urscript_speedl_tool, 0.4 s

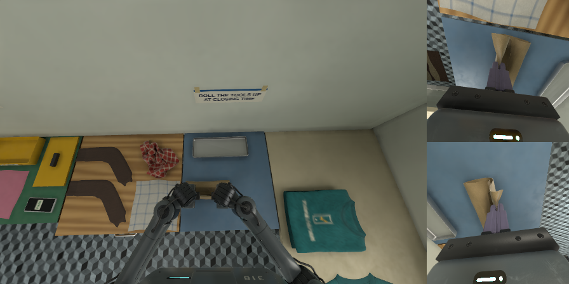R 37 799 26, 0 100 -1, 1 -1 -100, 3. L -103 806 28, 0 100 0, -1 0 100, 3. Base. Head 0 69. Camera 919, 0 93 36, 100 0 0

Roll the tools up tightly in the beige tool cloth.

speedl(in_tool([0.001, -0.225, 0.017, 0.00, 0.00, 0.00]), a=5) # right
rq_move(239) # right
speedl(in_tool([-0.001, 0.210, 0.019, 0.00, 0.00, 0.00]), a=5) # left
rq_move(239) # left
set_base([0.000, 0.000, 0.000])
set_head([0.00, 0.00])
